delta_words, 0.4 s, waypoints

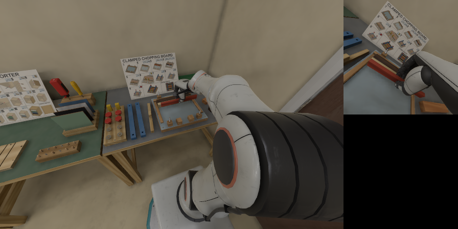R 52 493 605, -5 98 19, -32 -20 93, 7, tips 21 51 176, 32 79 178, 10 80 177, -14 60 80, -31 59 73. Base. Head -19 47. Camera 595, 0 73 68, 100 0 0

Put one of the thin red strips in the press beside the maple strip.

R left 10 down 20 near 9 tipnear 1 close 7t505538483i497482493m498483491r500500500l501500501 B500500500
